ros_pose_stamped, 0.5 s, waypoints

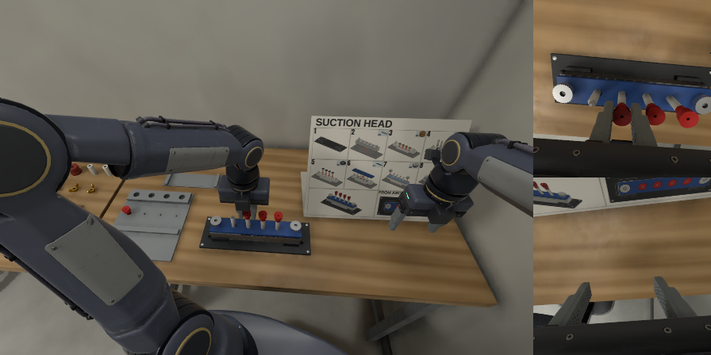R 441 -183 141, 0 0 -100, 30 -95 0, 79. L 354 198 107, 0 0 -100, 29 -96 0, 21. Base. Camera 46 28 632, 63 24 -74, 36 -93 0
right_pose: {position: {x: 0.4408, y: -0.1831, z: 0.1410}, orientation: {x: 0.988, y: 0.152, z: 0.000, w: 0.000}}
right_gripper: {position: 0.0795}
left_pose: {position: {x: 0.3542, y: 0.1984, z: 0.1070}, orientation: {x: -0.989, y: -0.145, z: 0.001, w: 0.001}}
left_gripper: {position: 0.0207}
base: {forward: 0.0000, left: 0.0000, turn_left: 0.000}

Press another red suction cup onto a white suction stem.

right_pose: {position: {x: 0.4408, y: -0.1825, z: 0.1407}, orientation: {x: 0.989, y: 0.147, z: 0.001, w: 0.001}}
left_pose: {position: {x: 0.3551, y: 0.1970, z: 0.1019}, orientation: {x: -0.989, y: -0.146, z: 0.000, w: 0.001}}
left_gripper: {position: 0.0000}
base: {forward: 0.0003, left: -0.0003, turn_left: 0.000}
